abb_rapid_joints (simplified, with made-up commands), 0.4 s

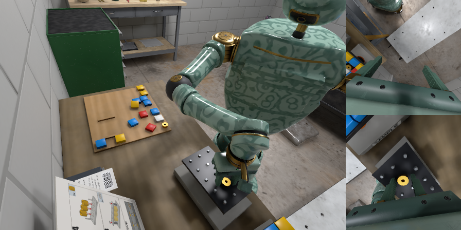R joints 88 18 -73 83 121 -126 -104, 547 -78 119, -1 0 -100, 50 -87 -1, 39. L joints 104 58 -71 94 -145 145 159, 506 355 257, 0 0 -100, 0 100 0, 110. Torso joints 262. Base. Camera 882 -148 625, -70 -25 -67, -40 91 7
T_ROB_R: MoveAbsJ [87.6,18.5,-72.7,83.1,120.6,-126.0,-103.8], v10, fine, tool0;
T_ROB_R: g_MoveTo 39.0;
T_ROB_L: MoveAbsJ [103.6,58.3,-70.7,94.3,-144.8,145.3,158.9], v10, fine, tool0;
T_ROB_L: g_MoveTo 110.0;
Set_torso [262.2];
Set_base [0.0,0.0,0.0];

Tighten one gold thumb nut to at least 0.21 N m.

T_ROB_R: MoveAbsJ [90.8,19.3,-77.5,83.4,120.9,-120.6,-80.1], v50, fine, tool0;
T_ROB_R: g_MoveTo 0.0;
